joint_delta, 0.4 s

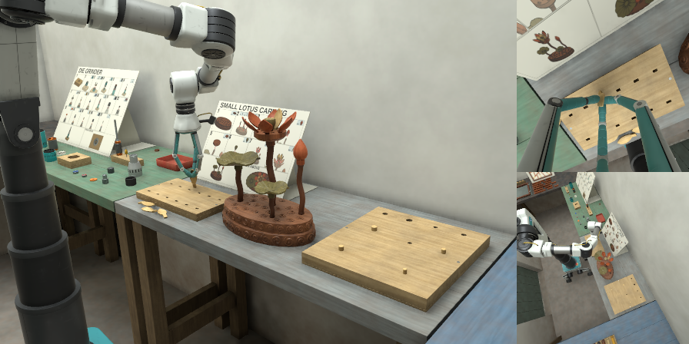R joints 77 19 -108 80 -101 64 31, 499 11 78, 3 2 -100, -82 -57 -4, 1, tips 0 -13 198, 4 1 199, -4 1 200. Torso joints 486. Base. Camera -303 -1208 543, 63 71 -31, 74 -68 -4

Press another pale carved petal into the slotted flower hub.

R521509508524510519507510t500511496i482491491m519490490
